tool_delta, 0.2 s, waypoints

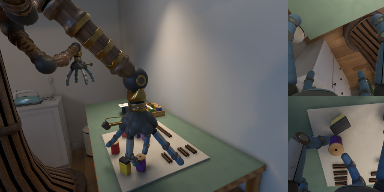R -31 342 482, 0 100 1, 43 -1 90, 49, tips 0 -34 179, 144 0 160, 0 34 179, -146 0 158. L -550 157 1276, 0 100 0, 70 0 -71, 195, tips 0 110 179, 110 0 179, 0 -110 179, -110 0 179. Base. Camera 409, -1 24 97, 100 5 0

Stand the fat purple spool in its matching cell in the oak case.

R500499503500500500501t500500500i503500498m500501500r500500500 L500500500500500500500 B500500500
